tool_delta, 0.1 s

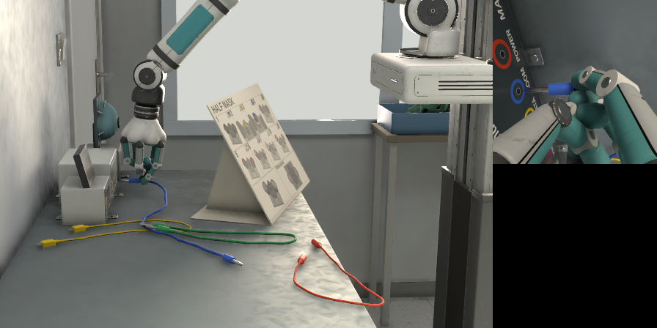R -255 464 1905, -12 99 0, 54 7 -84, 17, tips 0 30 91, 11 -6 148, 5 12 148, 6 -3 126, 18 3 107. Base. Camera 515, 0 22 98, 100 -1 0

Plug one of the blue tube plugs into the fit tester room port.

R497498500499501499499t500498509i496506497m502493498r502492491l503503491 B500500500
